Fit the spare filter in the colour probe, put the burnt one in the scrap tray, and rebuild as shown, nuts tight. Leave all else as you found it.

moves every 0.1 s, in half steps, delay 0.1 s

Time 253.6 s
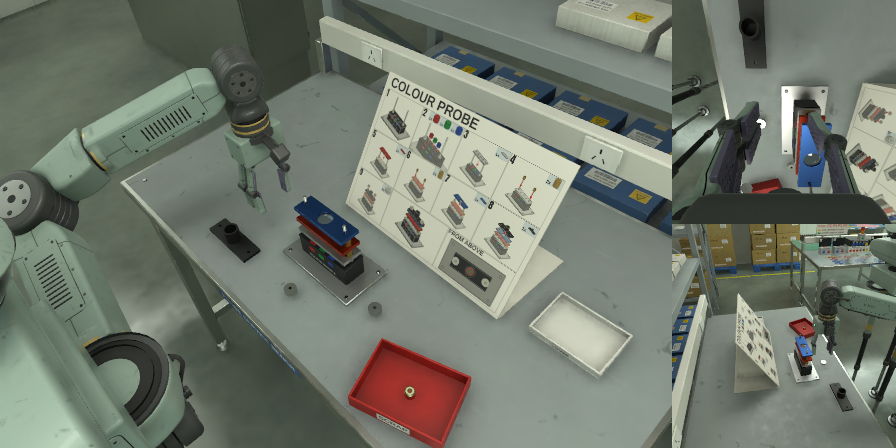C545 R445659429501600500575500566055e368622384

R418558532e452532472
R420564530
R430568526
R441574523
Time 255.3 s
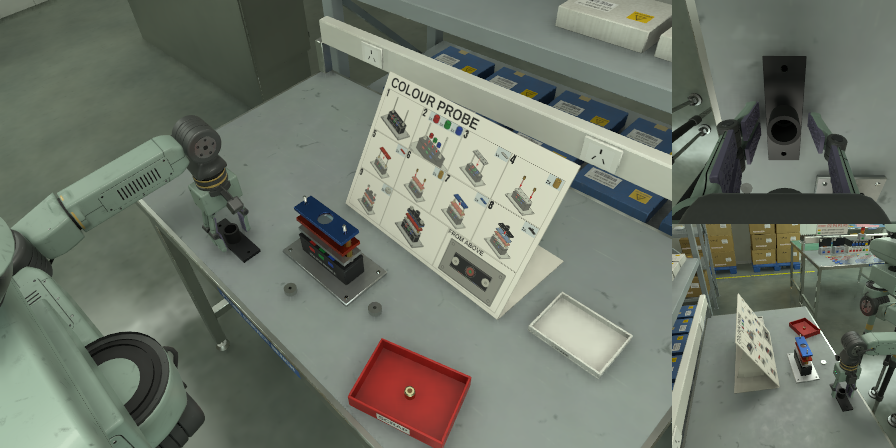C545 R421694438500600500575500566056e355640377

hold
hold
R500500500500500500483
hold
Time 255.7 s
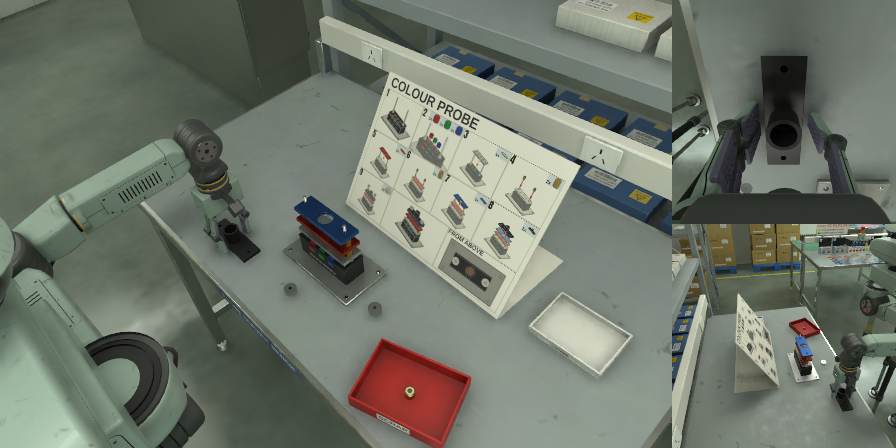C545 R421695438500600500575500566054e355640377

hold
hold
hold
hold
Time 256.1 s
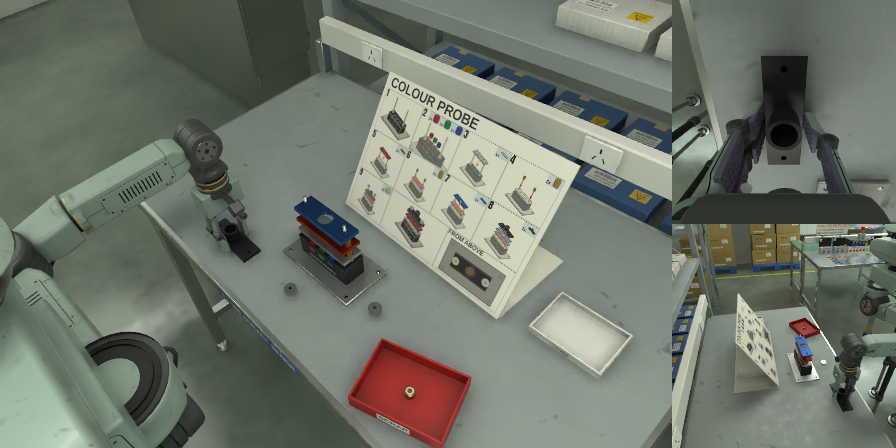C545 R421695438500600500575500566043e355640377

R500500500500500500494
hold
R501484499
R503454497
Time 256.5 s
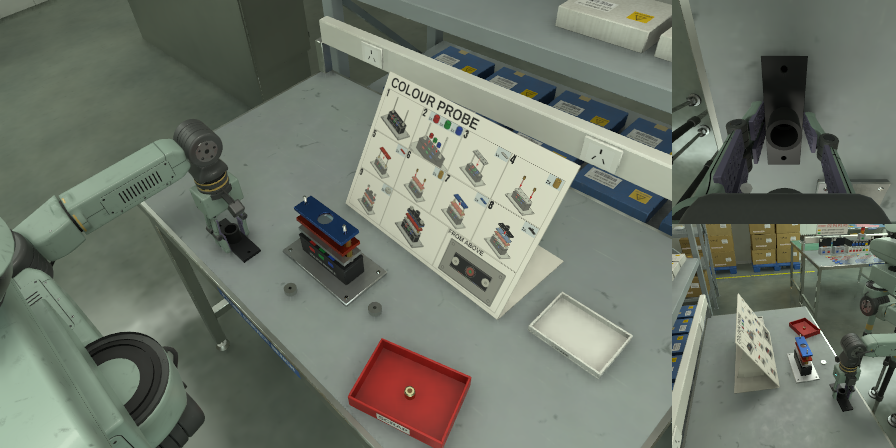C545 R421694438500600500575500566043e355640377

R511424494
R525404491
R542402485
R556408480
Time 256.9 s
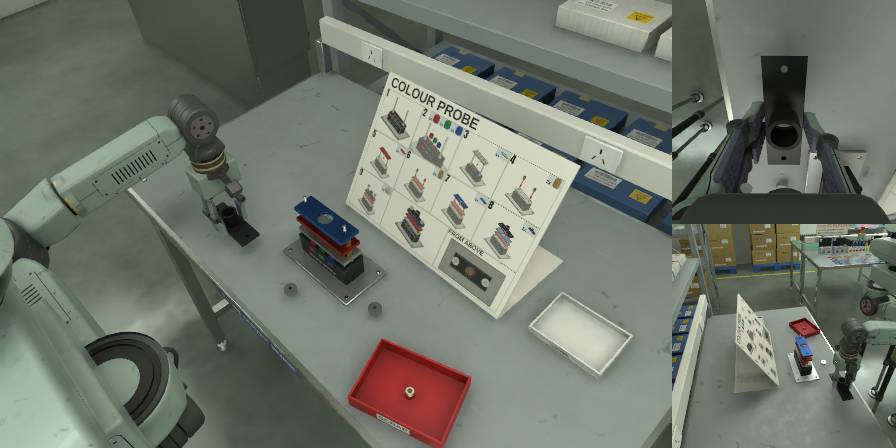C545 R426676436500600500575500566043e358631378

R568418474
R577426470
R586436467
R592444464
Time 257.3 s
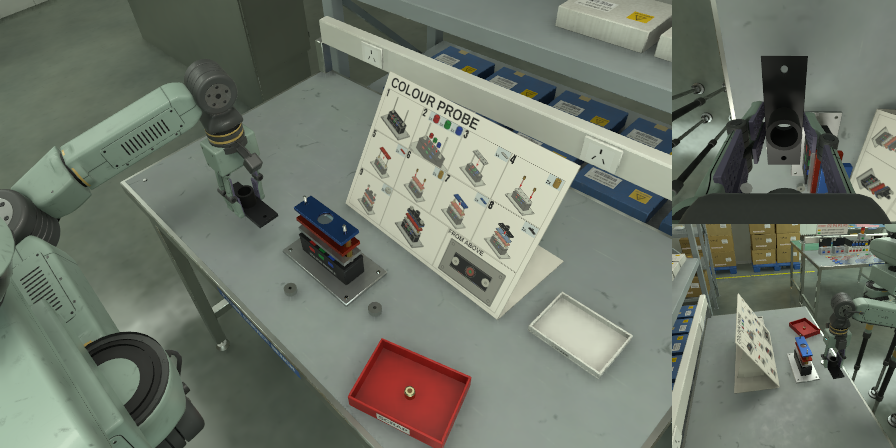C545 R442661430500600500575500566043e367621383

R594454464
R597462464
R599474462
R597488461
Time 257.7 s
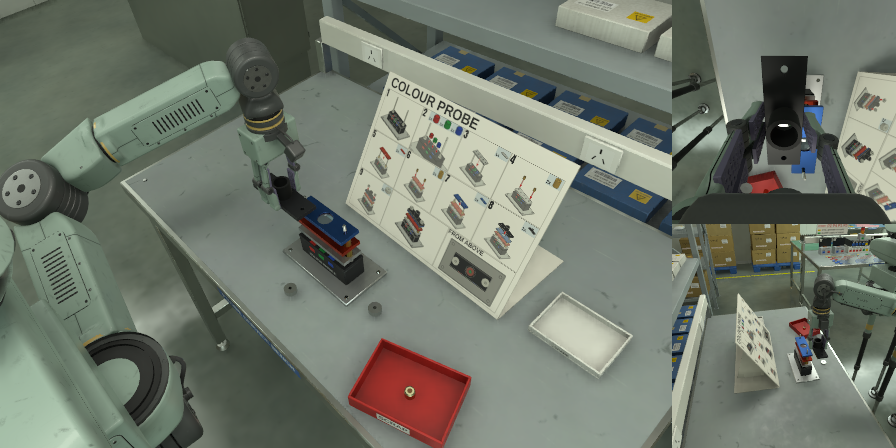C545 R462653422500600500575500566043e381614389

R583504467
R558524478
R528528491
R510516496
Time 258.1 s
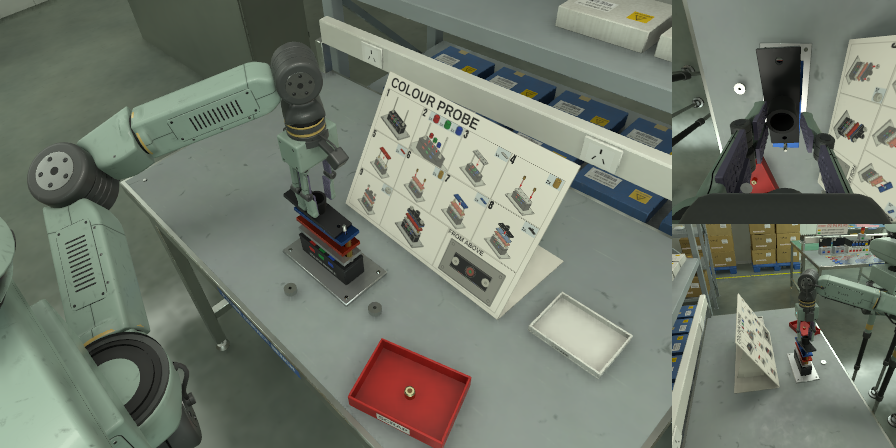C545 R474655418499600500575500566038e389613393

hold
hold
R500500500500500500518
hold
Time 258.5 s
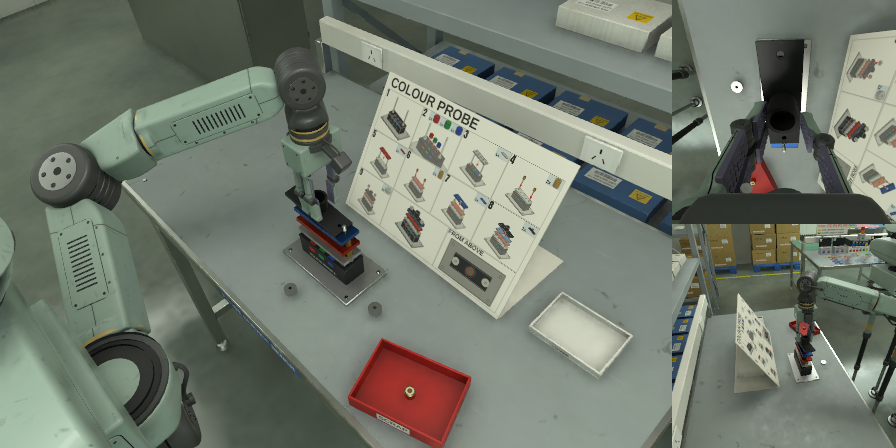C545 R475656417500600500575500566039e390614393

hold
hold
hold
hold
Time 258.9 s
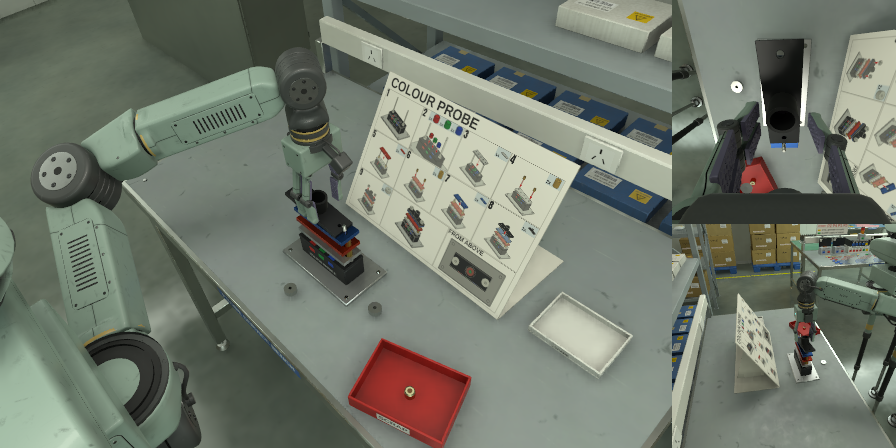C545 R475656417500600500575500566056e390614393

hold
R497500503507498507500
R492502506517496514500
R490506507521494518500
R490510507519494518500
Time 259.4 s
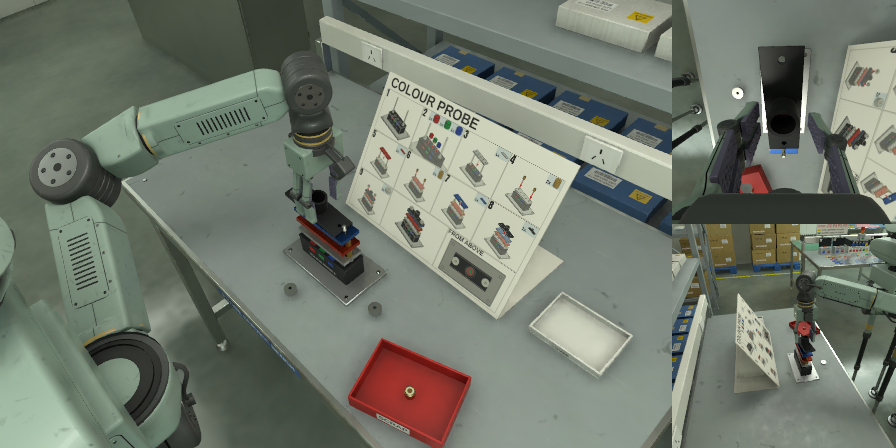C545 R473657418492599509574500568056e391610392

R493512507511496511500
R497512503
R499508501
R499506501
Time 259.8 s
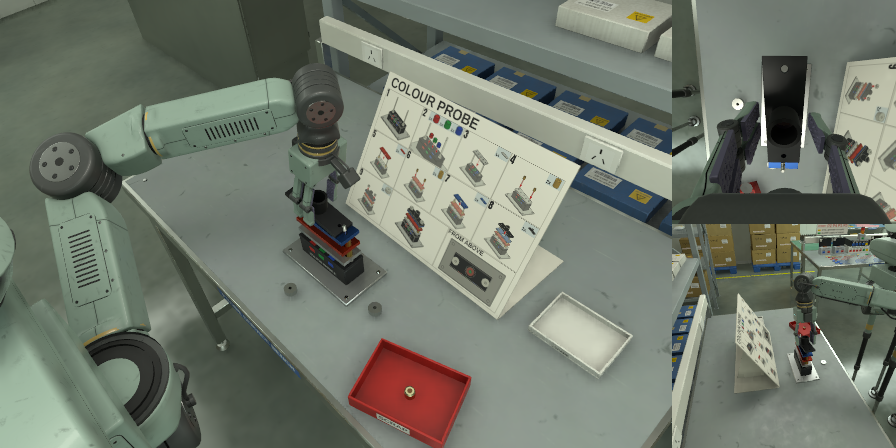C545 R472659419487598514573500569056e393609392

hold
hold
R500500500500500500483
hold
hold
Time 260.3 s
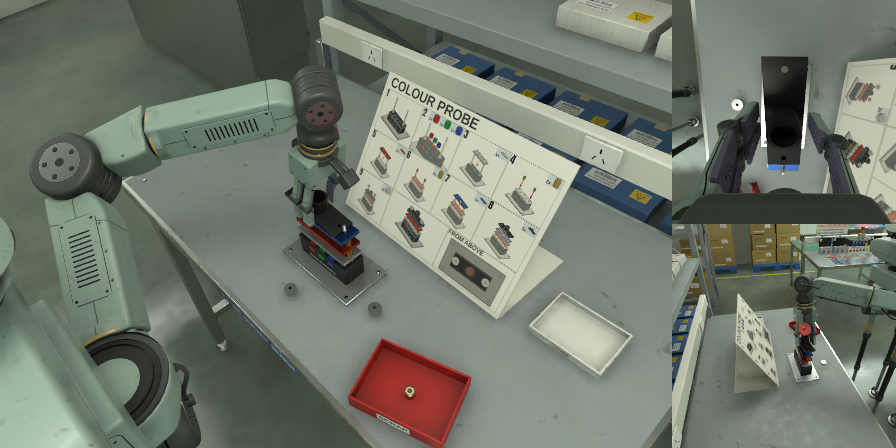C545 R472659419487598514573500569054e393609392

hold
hold
hold
R500500500500500500494
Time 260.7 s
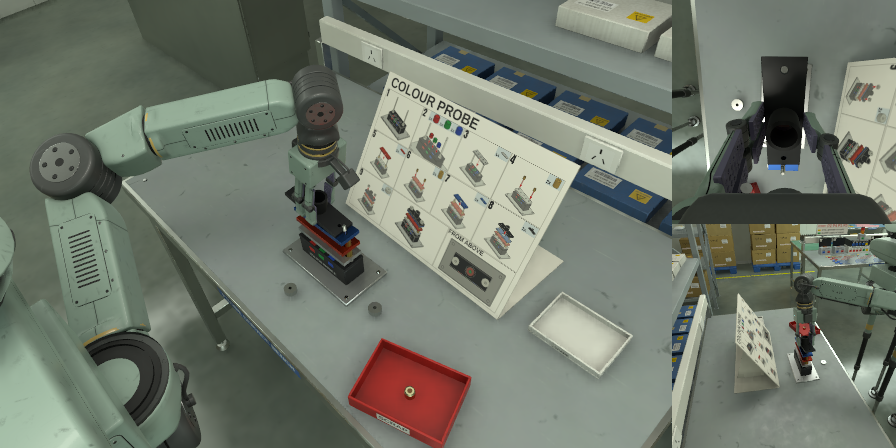C545 R472659419487598514572500569044e393609392

hold
hold
hold
hold
R499496501499502499500
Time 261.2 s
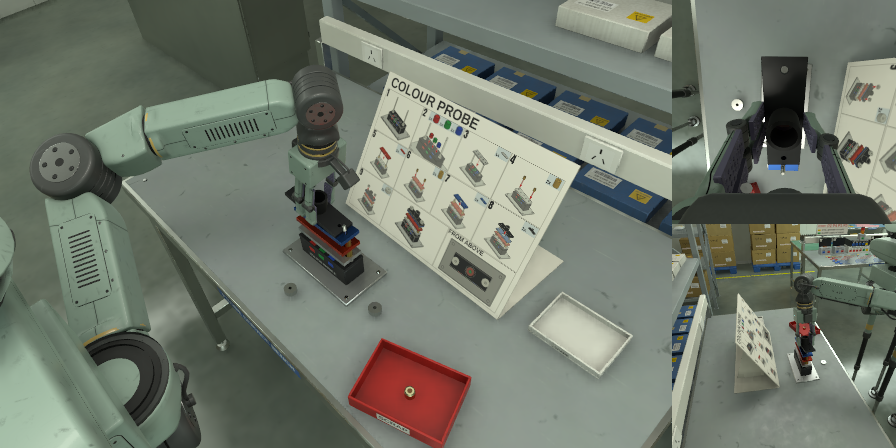C545 R472659419487598514572500569043e393609392

R496492504496502496500
R494488506490502490500
R496486507486504486500
R497484506483506483500
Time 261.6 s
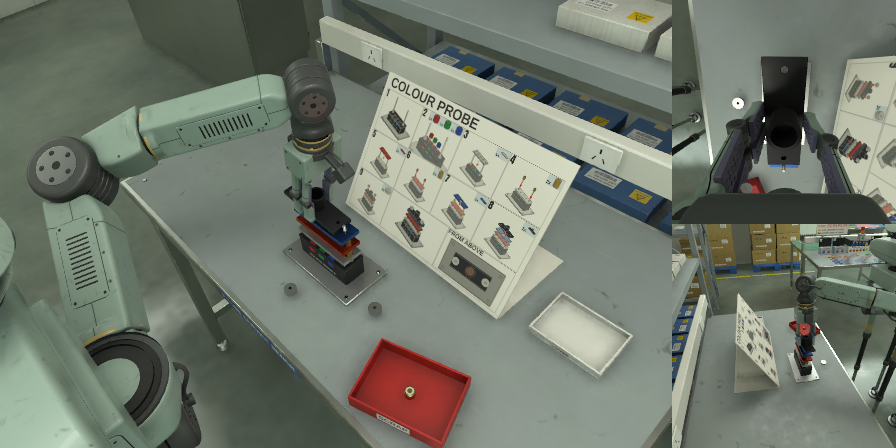C545 R471657420493599508574500567043e390611392

R501488501483506486500
R507494493489504492500
R513498487
R514500486
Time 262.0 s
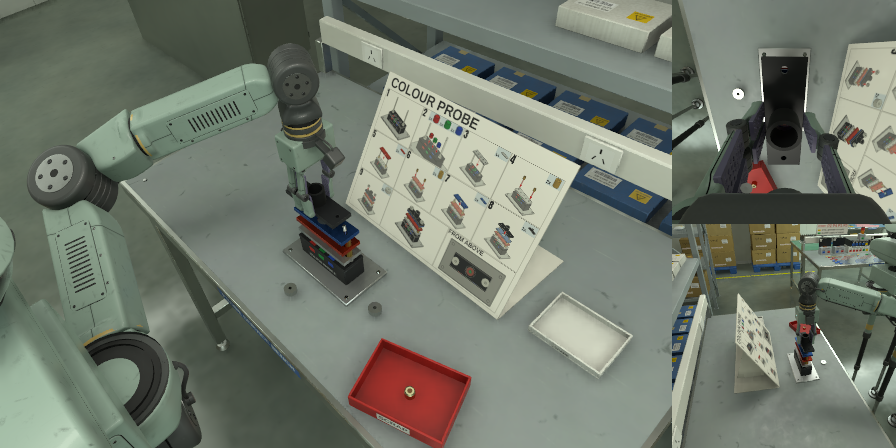C545 R473656419500600500576500565043e389614393

R513502487
R508502491
R504502496
hold
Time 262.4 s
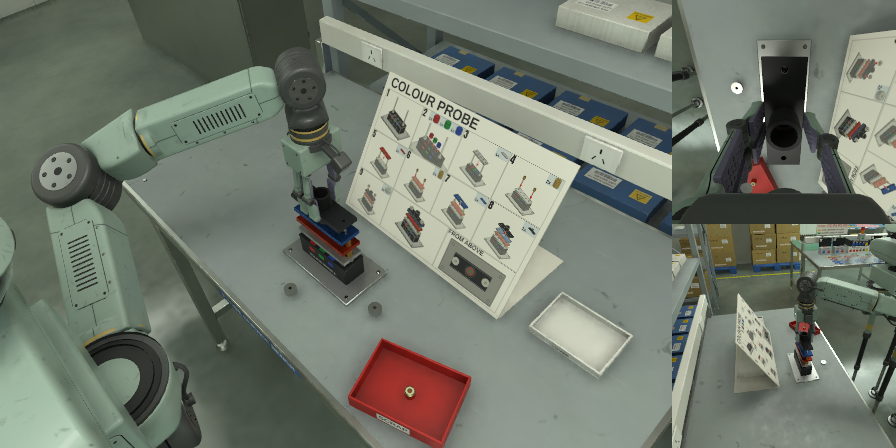C545 R475656417500600500576500565043e390614393

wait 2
R499502501
R497506500500498500500
R499508499
R500510500
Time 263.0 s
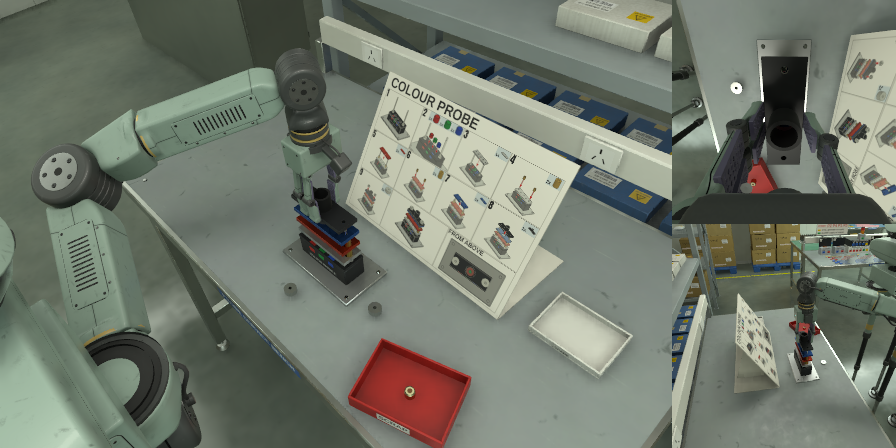C545 R474657417500600500575500566043e389614393

R500510500
R500510500
R500510500
R500510500
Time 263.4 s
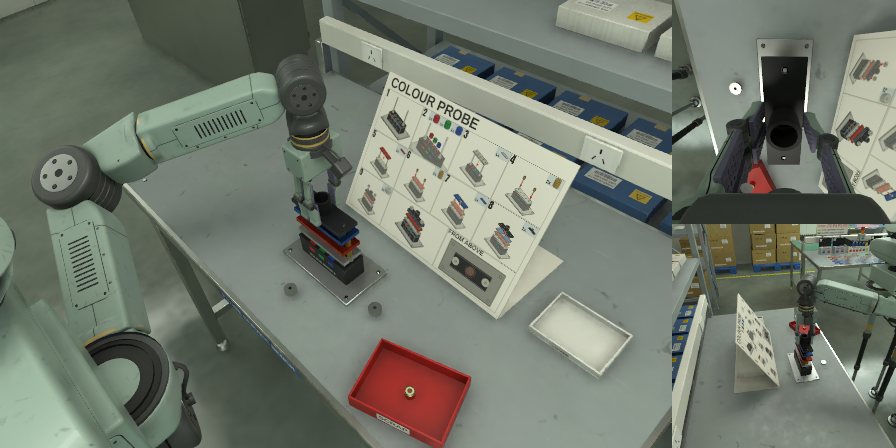C545 R474659417500600500575500566043e389615394

R500510500
R500510500
R500508500
R500506500
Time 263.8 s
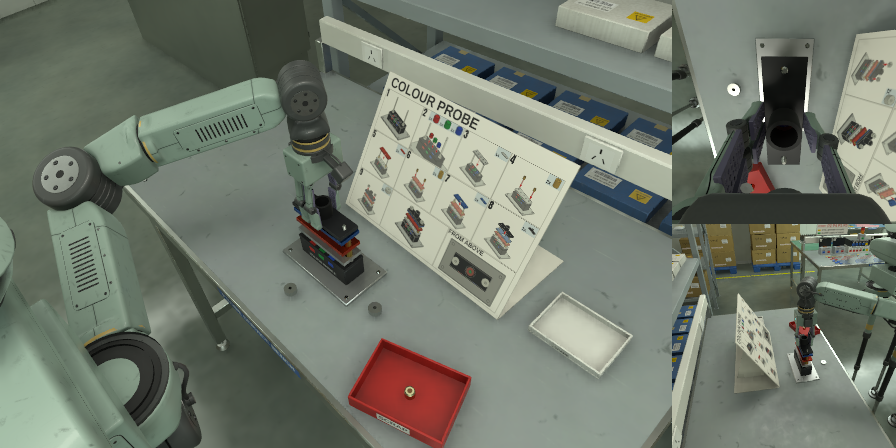C545 R474662417500600500575500566043e389617394

R500504500
hold
R500502500500500500512
hold
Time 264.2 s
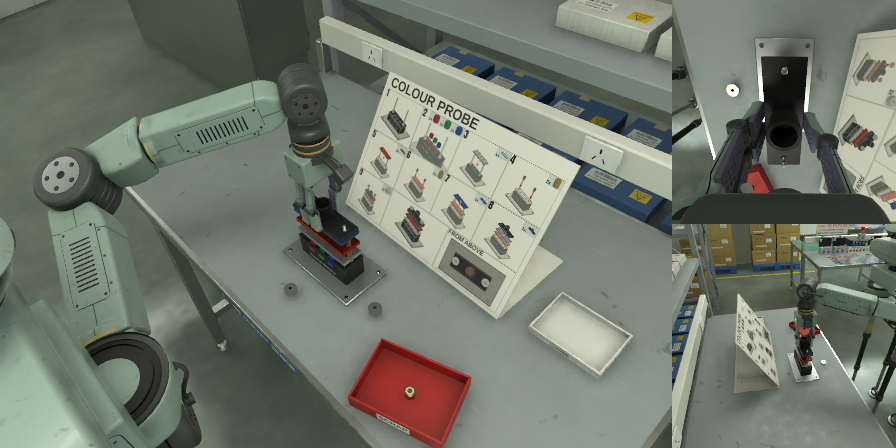C545 R474663417500600500575500566043e389617394

hold
hold
hold
hold
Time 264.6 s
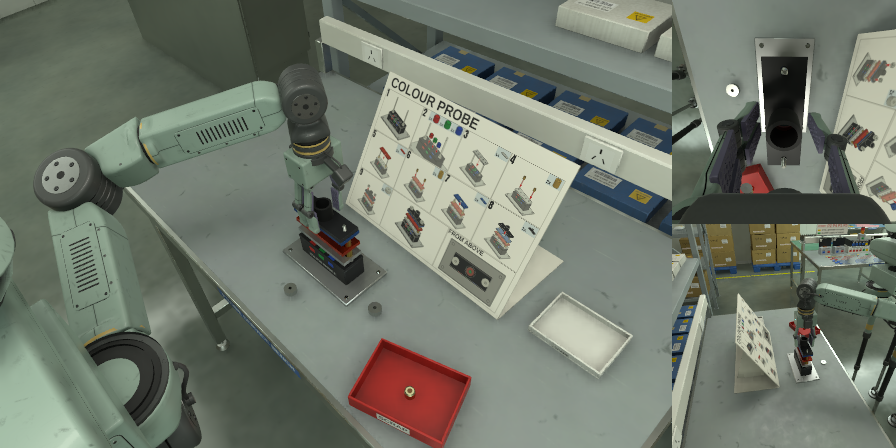C545 R474663417500600500575500566056e389617394

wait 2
R500468500500500500482
R499436499
R496416496
R490420490
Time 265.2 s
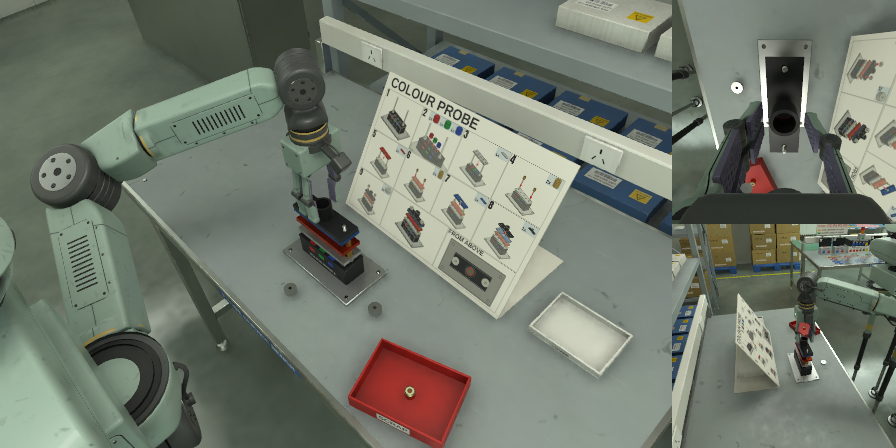C545 R474652417500600500575500566040e390612393

R469452475
R446496458
R433542448
R434572450e419534471
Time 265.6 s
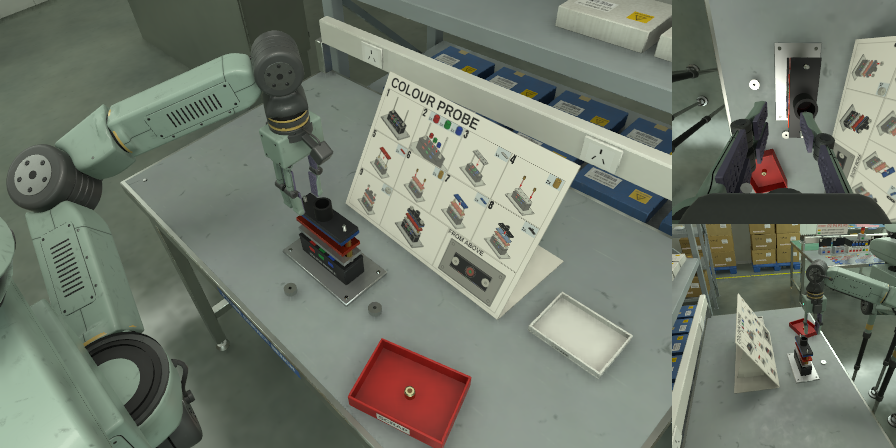C545 R467648411500600501575500566038e385610389

R444594457e426544475
R456604465e442548482
R471606475
R480606483499500499500
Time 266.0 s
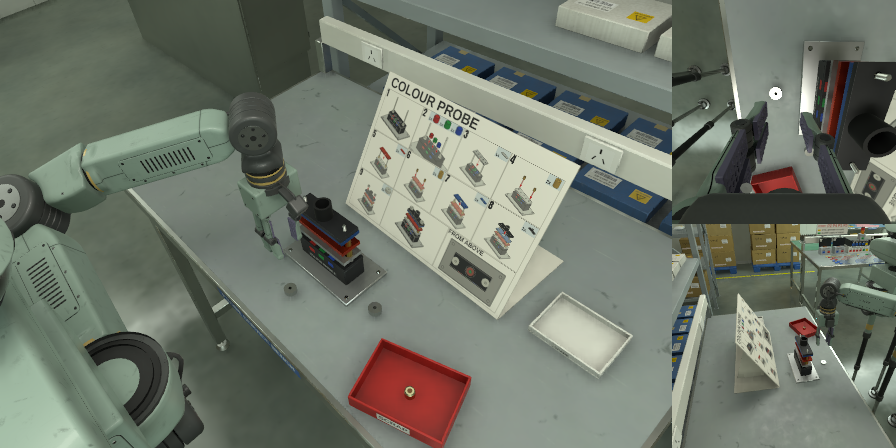C545 R455670402500600500575500566038e368621384

R489588492
R493568496
R499536499
R501512499
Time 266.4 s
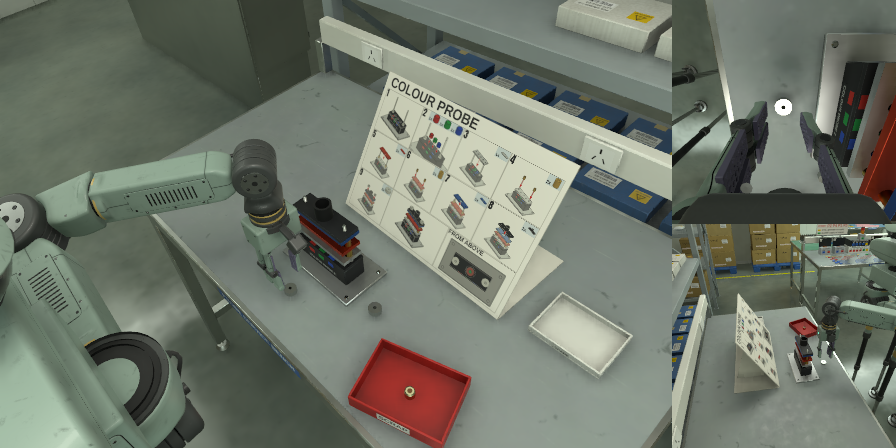C545 R454684401500600500575500566038e365629384

hold
hold
R500524500
R500546500
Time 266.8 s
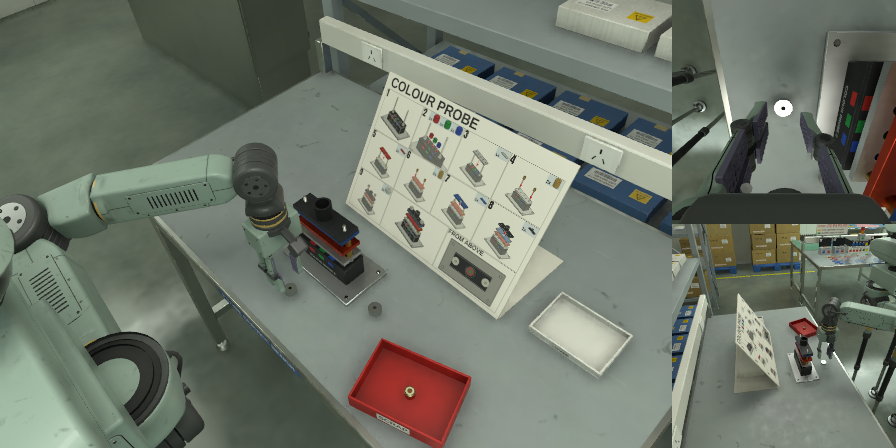C545 R454686401500600500575500566038e365629384

R500554500
R500542500
R499524499
hold
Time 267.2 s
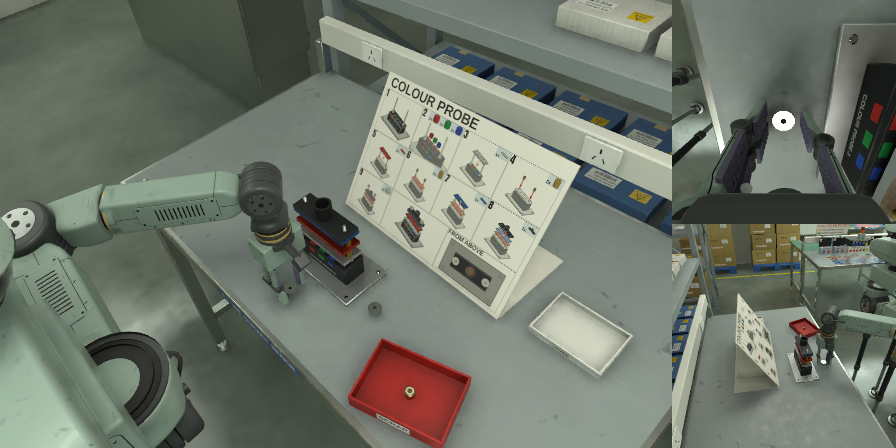C545 R454695401500600500575500566038e365633385

R500500500
hold
R500500500500500500481
hold
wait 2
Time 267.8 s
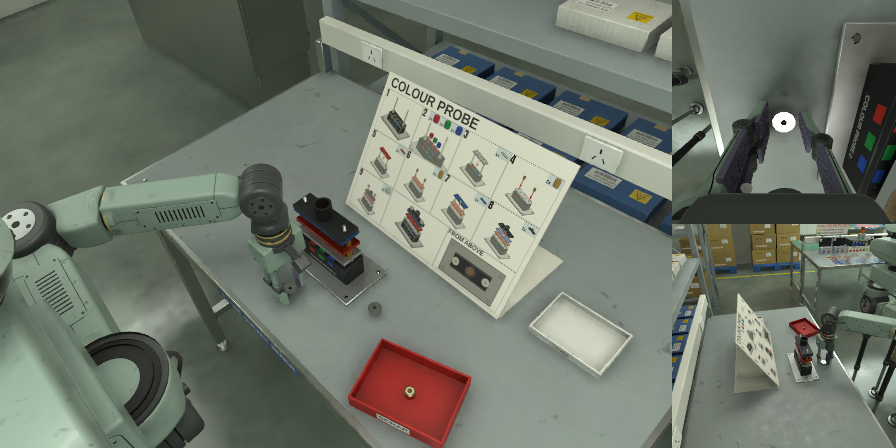C545 R454695401500600500575500566028e365633385

hold
hold
R500500500500500500494
hold
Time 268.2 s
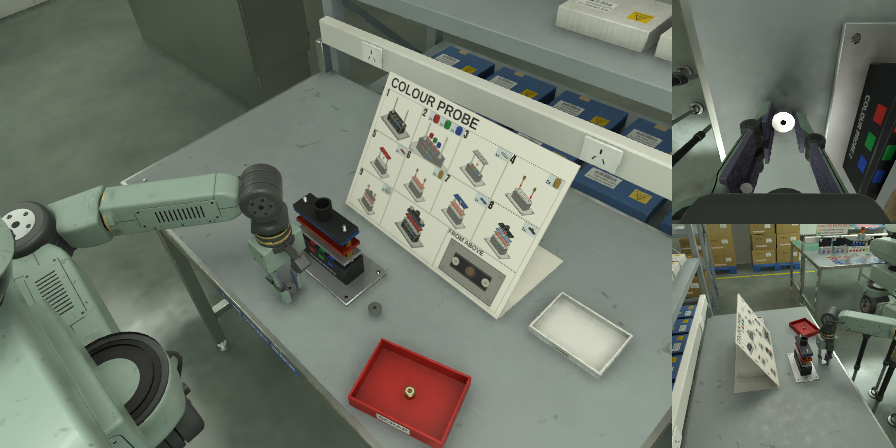C545 R454695401500600500575500566023e365633385

R500496500500496500500
R501476501500476500500
R501450501500448500500
R500434503500418500500
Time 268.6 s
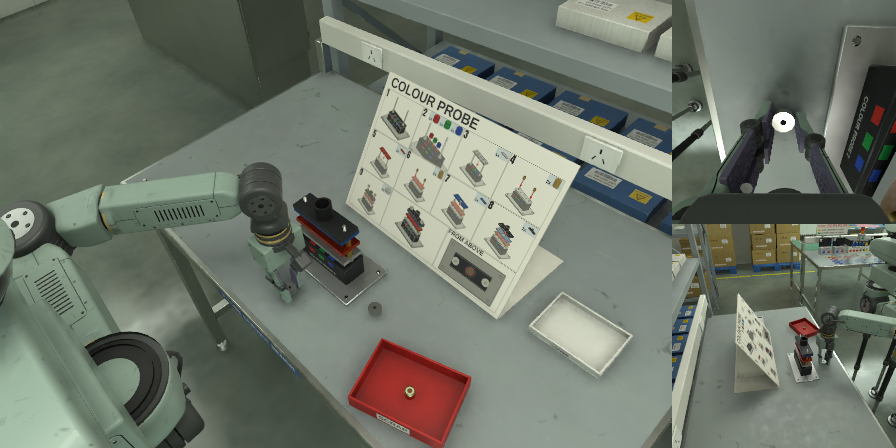C545 R454691401500600500567500574023e365630384

R501430504499400501500
R503428508499392501500
R506428511500388500500e513456490
R507430515500388500500e511480500
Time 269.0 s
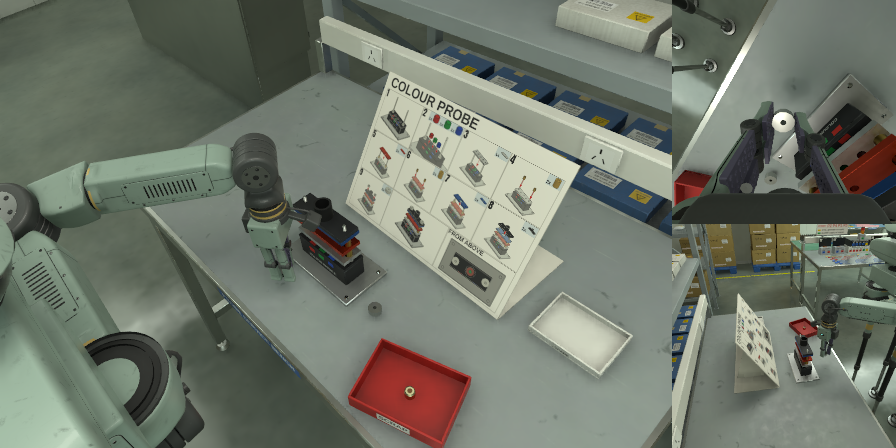C545 R454677402500600500502500600023e367617381

R507430521500388500500e517478503
R510432527500388500500e521472504
R513434530500386500500e528486514
R516440535500388500500e530494518
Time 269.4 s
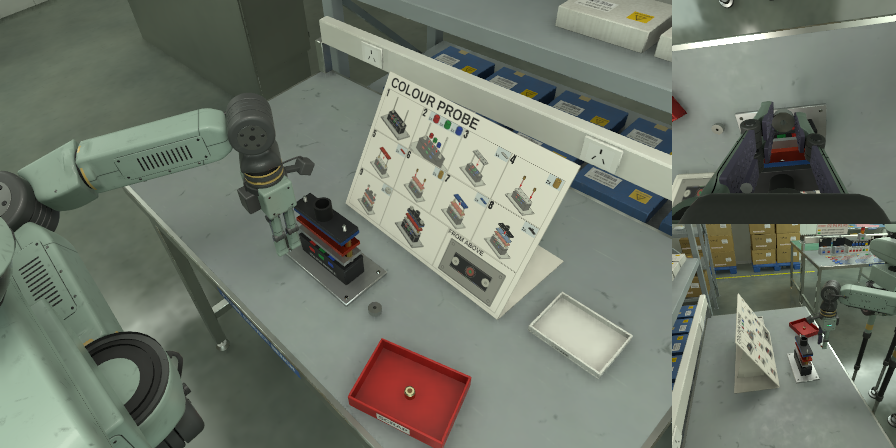C545 R456662407500600500428500570023e371613382

R517446542500388500500e536494521
R520454551501388501500e541498526
R525466558501388501500e544488521
R526486562500388500500e544496524
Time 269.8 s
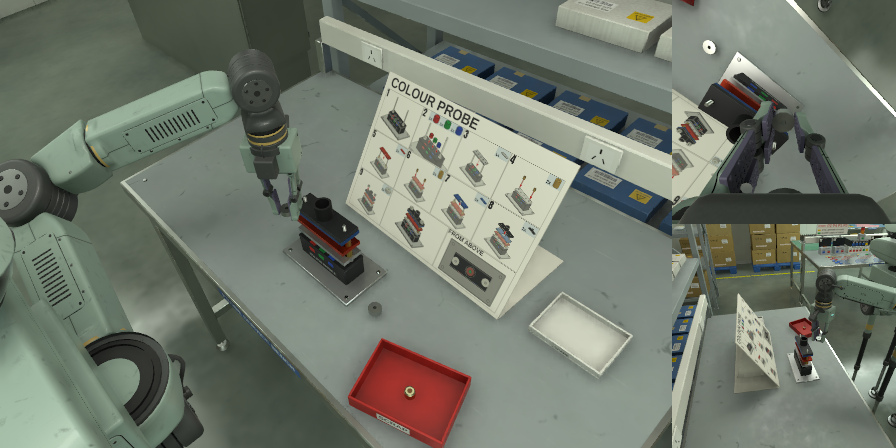C545 R459652415500600500400500506023e377613386

R525504561501390501500e538498521
R519528546503404500500
R512540528503422500500
R504530513501454499500
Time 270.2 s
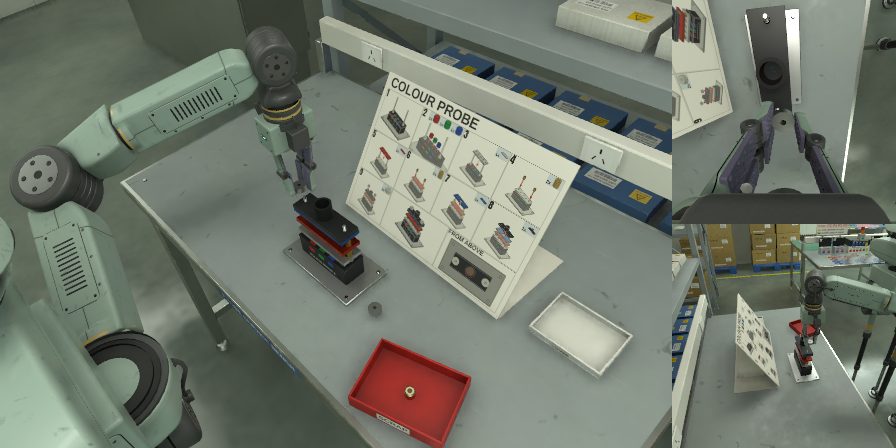C545 R464652426499600499423499436023e385612390

hold
hold
hold
hold
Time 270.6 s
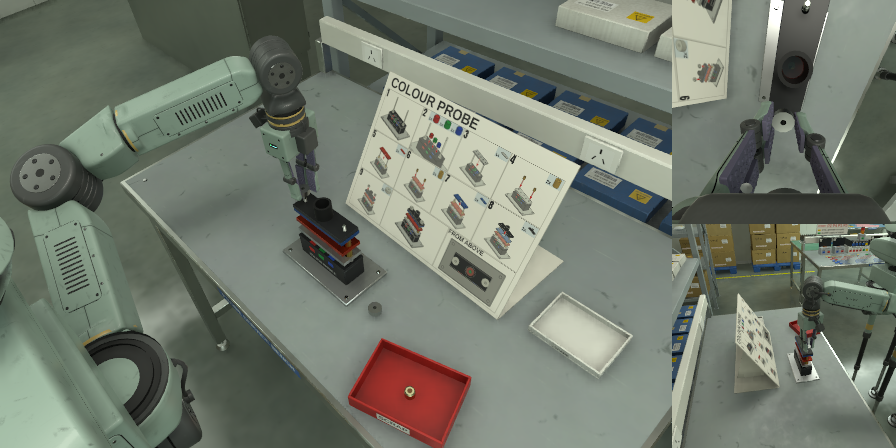C545 R465656428500600500438500422023e385611390

R501504499
R500510497
R501512499
R500512500
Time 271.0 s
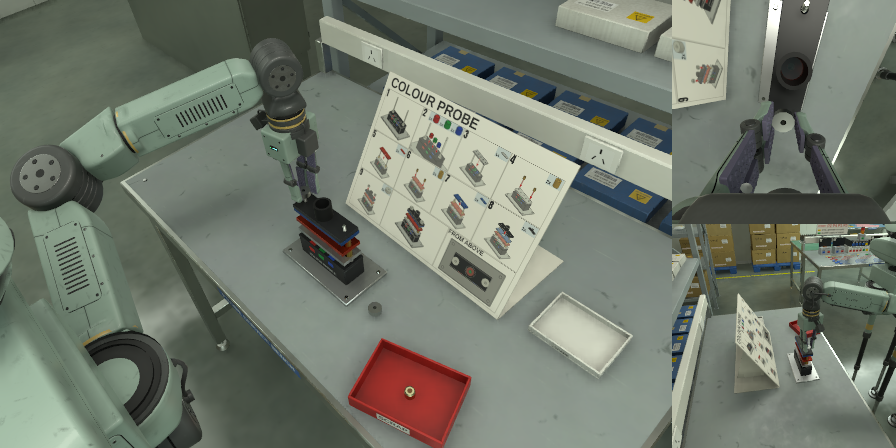C545 R465657428500600500438500422023e384612390

R500512500
R500510500
R500506500
hold
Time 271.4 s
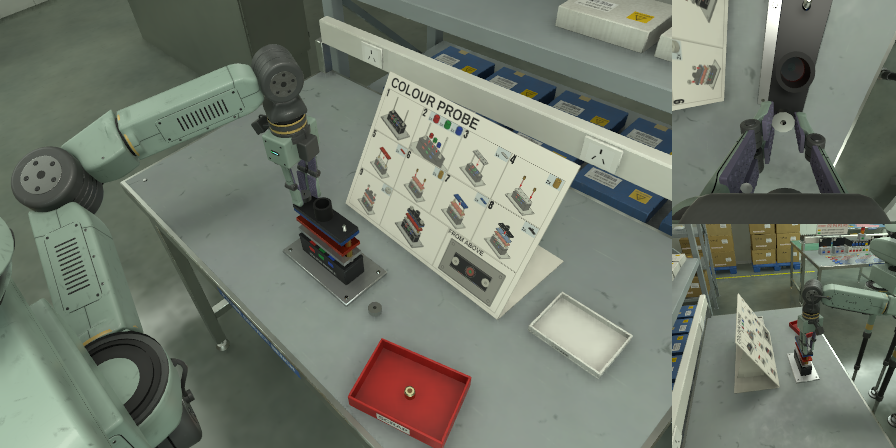C545 R465659428500600500438500422023e384613390

hold
R500500500500546500500
R500500500500594500500
R500500500500614500500
R501500499500618500500
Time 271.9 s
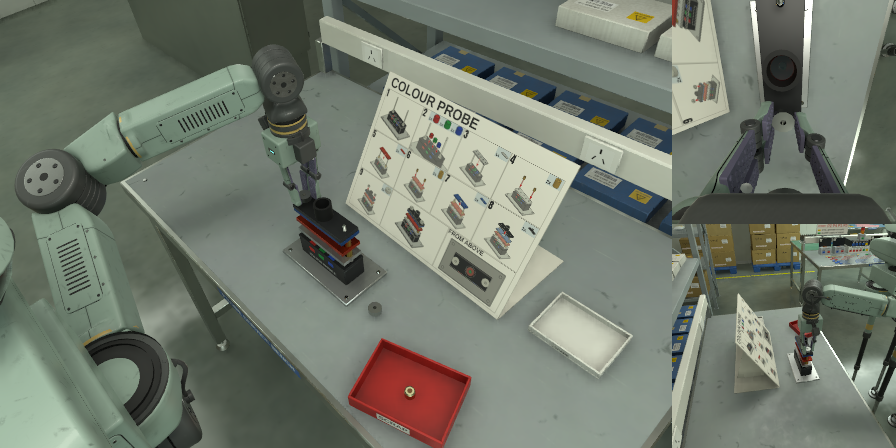C545 R465659428500600500411500454023e384617392

R501500499500618500500
R501500499500618500500e501510504
R501500499500618500500
R501500499500618500500e500500500
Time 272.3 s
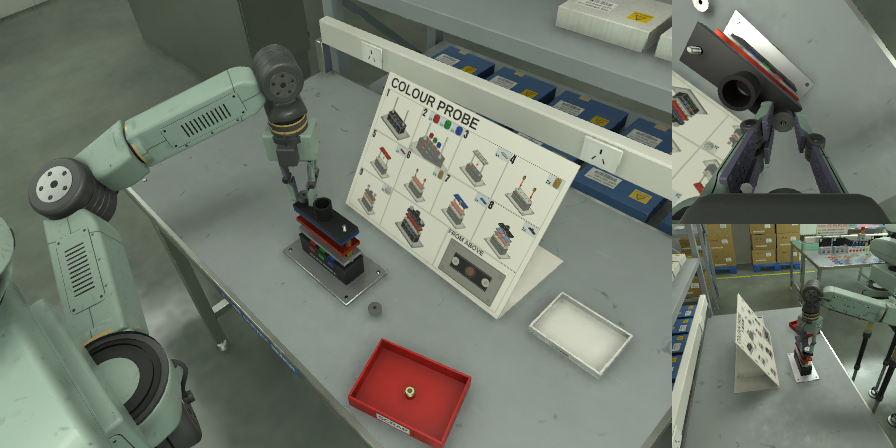C545 R465659428500600500406500535023e384621394

R501500499499618501500e501496499
R501500499499620501500
R501500499500618500500e500500500
R500500497500616500500
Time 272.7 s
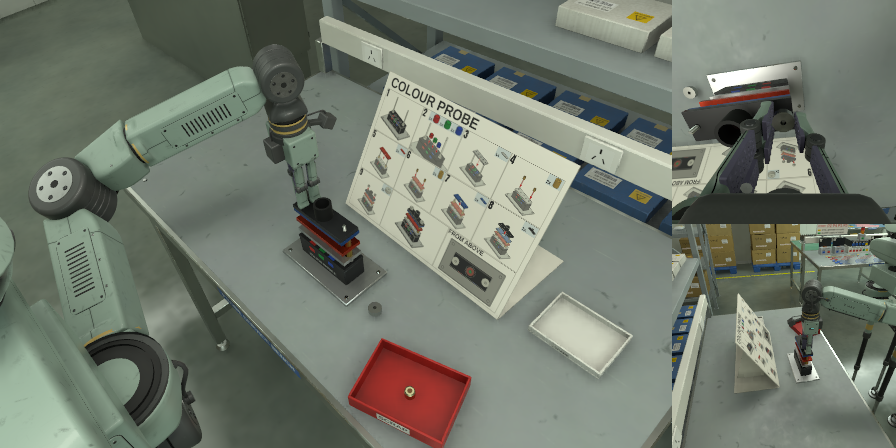C545 R465660428500600500464500593023e385621394

R500500497500618500500e499498499
R500500497499618501500e500494497
R500502497499616501500
R499502499499616501500e500498500
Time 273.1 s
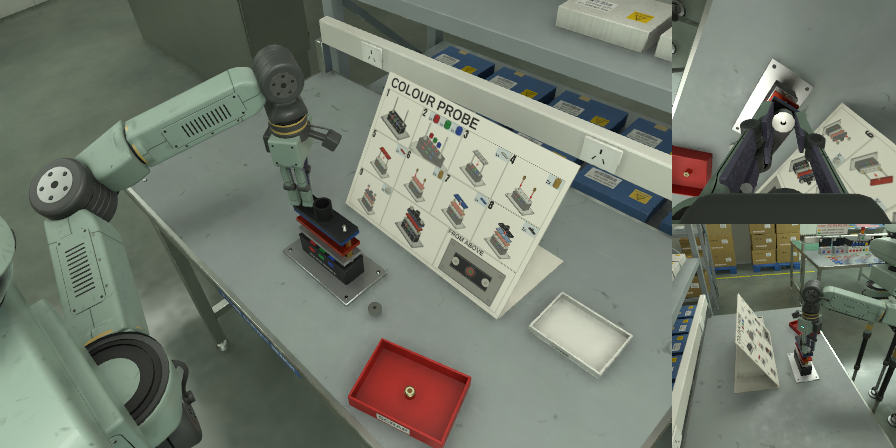C545 R465660428500600501546499589023e385622394

R499502499499618501500e500498500
R499502499499618501500e500492497
R499502499499618501500e501496499
R499502499499618501500
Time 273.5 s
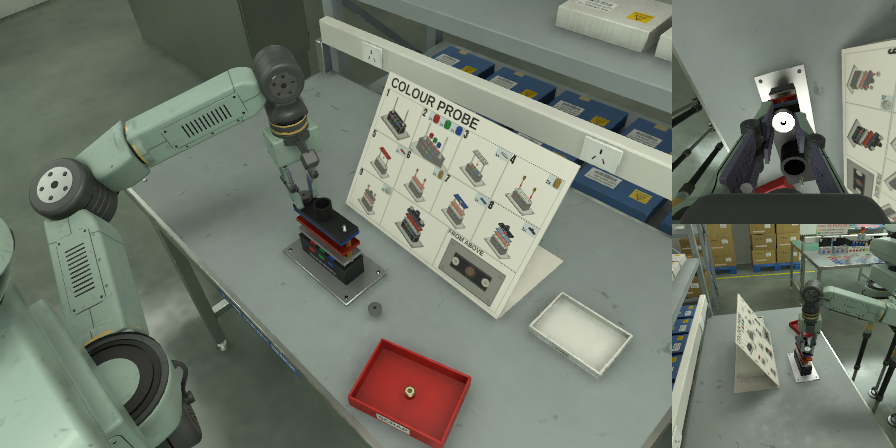C545 R465660428500600500597500526023e385621394

R499502499499620501500e500500500
R499502499500618500500
R500502500500618500500e501512504
R499502501500610500500
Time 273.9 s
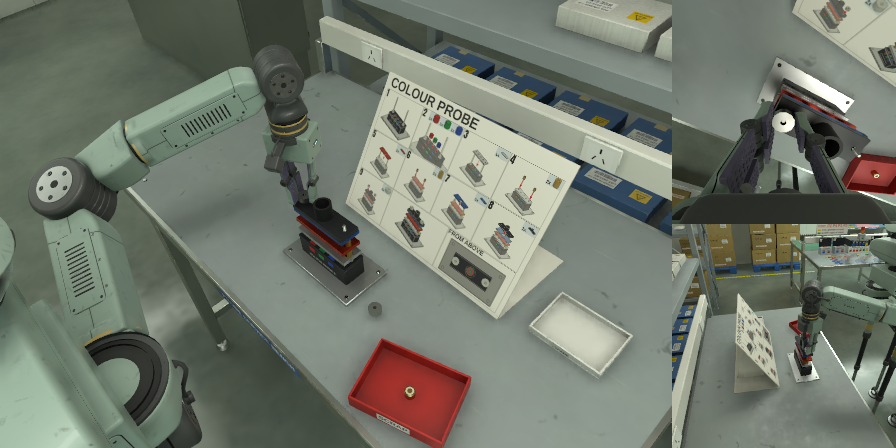C545 R465660428501600500583500445023e385623394

R499502501500572500500
R499502501501528501500
hold
R500502500500500500500
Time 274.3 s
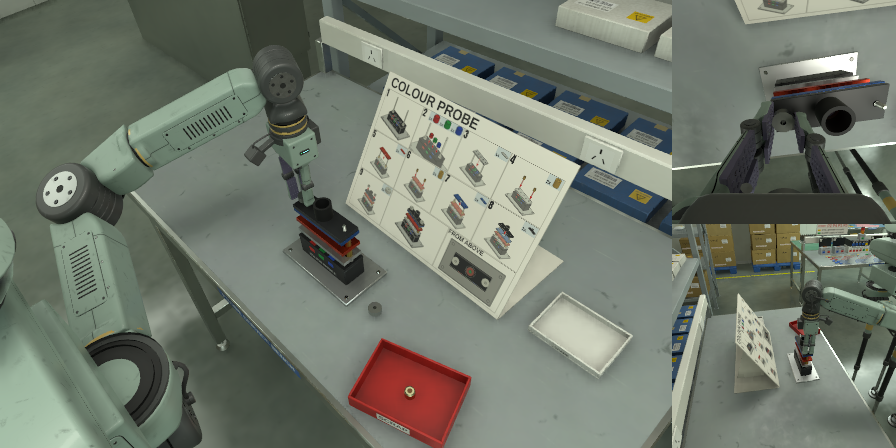C545 R465660428500600500553500415023e385625395

R500502500500500500510
hold
hold
hold
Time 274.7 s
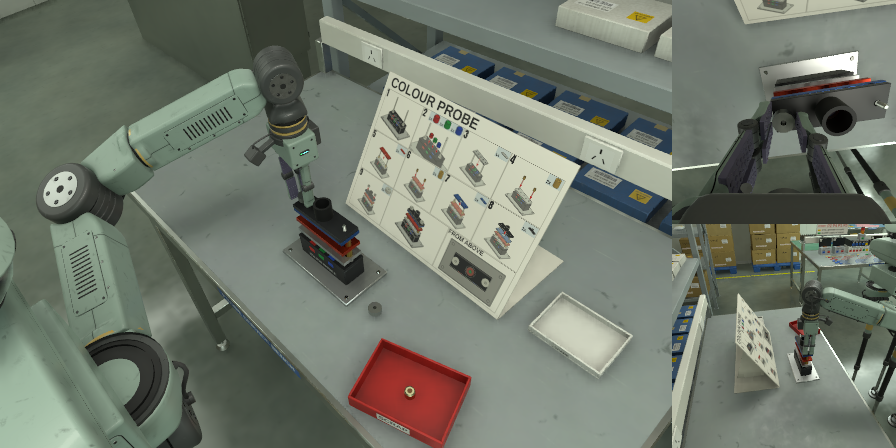C545 R465660428500600500553500415033e385625395

R500498500500492500500
R500498500500450500500
R500500500500406500500
R500500500500382500500
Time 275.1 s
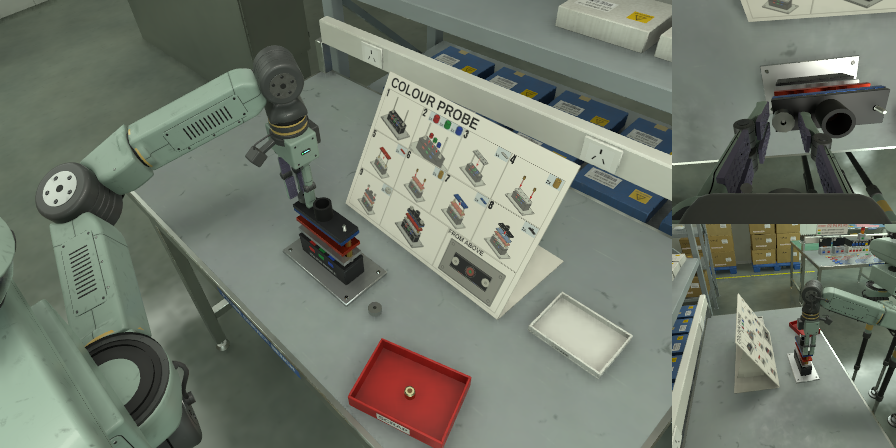C545 R465660428500600500571500429033e385622394

R500500500500376500500
R499500501500374500500
R499500501500374500500e498458482
R500500500500374500500
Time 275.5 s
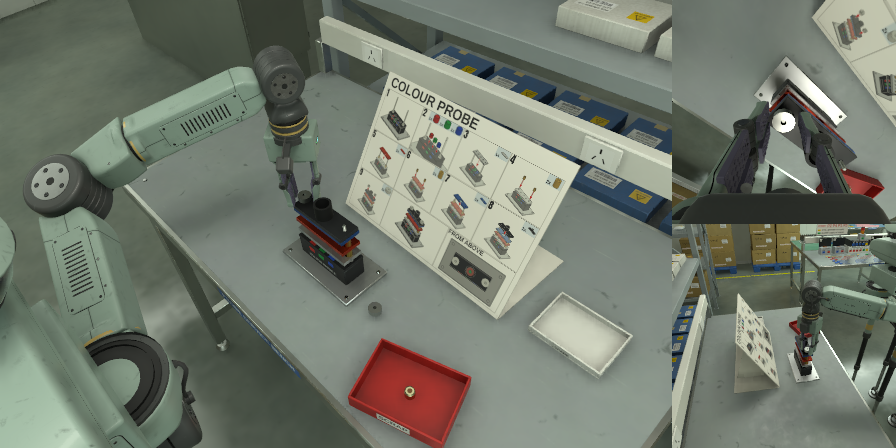C545 R465660428500600500600500498033e384617392

R500498500500376500500e499486493
R500500500501376499500e499498499
R500500500501374499500e497508503
R500500500500376500500
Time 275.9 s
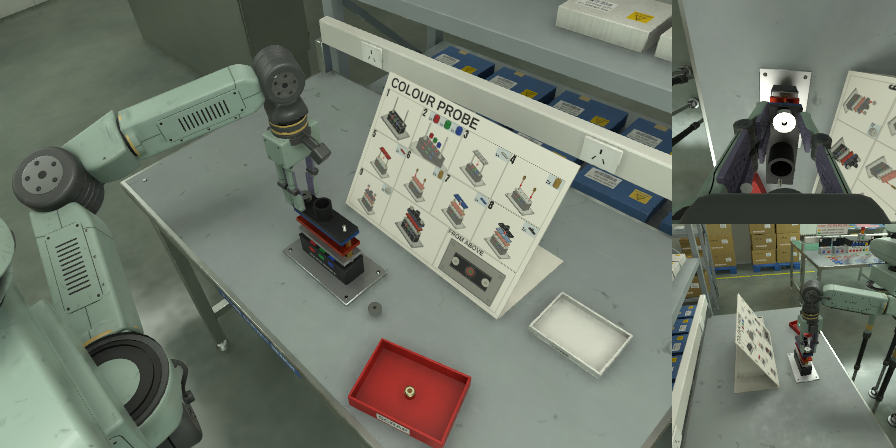C545 R465660428500600500554500584033e384613390

R500500500500378500500e501502501
R500500500500376500500e500500500
R500500500500374500500e499510504
R500500500500374500500
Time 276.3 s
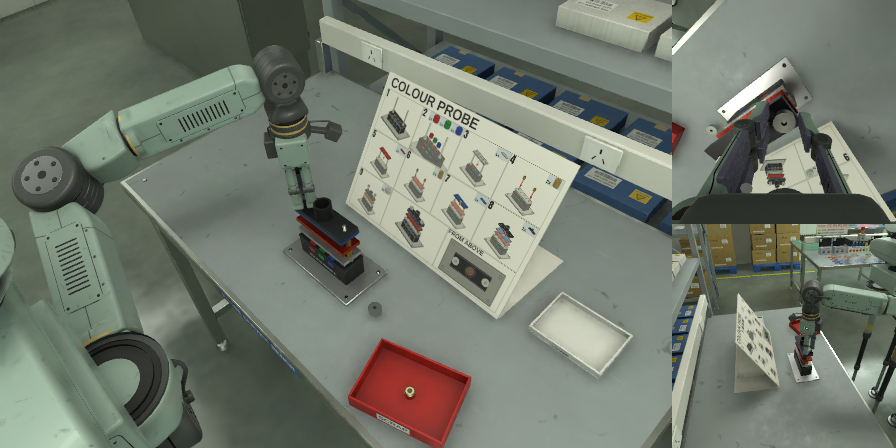C545 R465660428500600500480500598033e384613390

R500500500500374500500e500502500
R500500500500378500500e499498499
R500500500500376500500e499508504
R500498500500376500500e499496499
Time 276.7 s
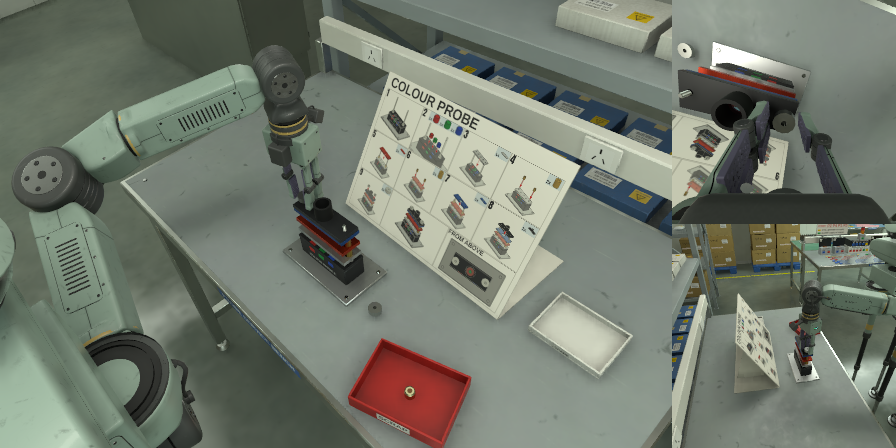C545 R465660428500600500406500535033e384612390

R500500500500378500500e500502500
R500500500500374500500e500496497
R500502500500374500500e500506503
R500500500500376500500e501496499
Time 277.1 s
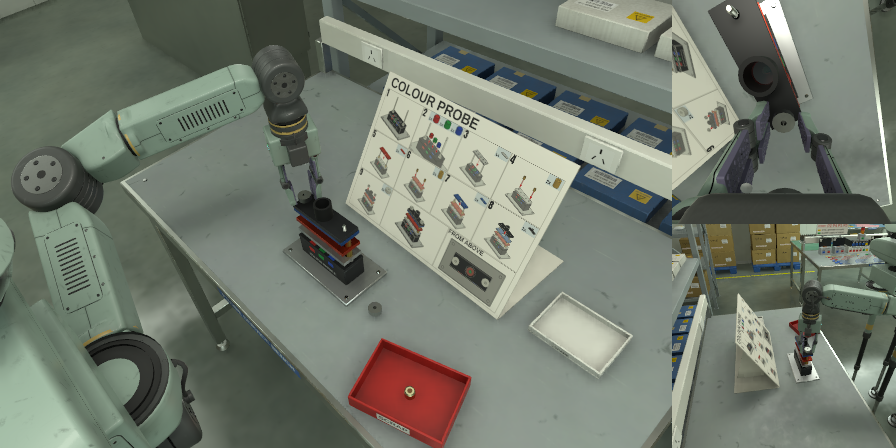C545 R465660428500600500414500449033e384612390

R500500500500376500500e501502501
R500498500500374500500e501490496
R500500500500384500487e501490496
R500500500500424500500
